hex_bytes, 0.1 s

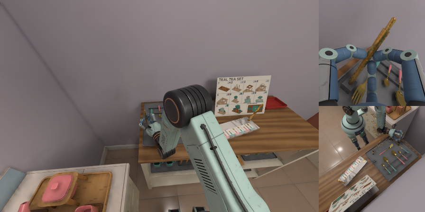R -85 553 475, -48 0 88, 88 -1 48, 13, tips 0 -19 133, 8 6 133, -13 8 132. Base. Head -3 44. Camera 673, 0 69 72, 100 0 0

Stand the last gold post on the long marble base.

800800800800800800EDC8008008007E97F2804800800800800800800800800
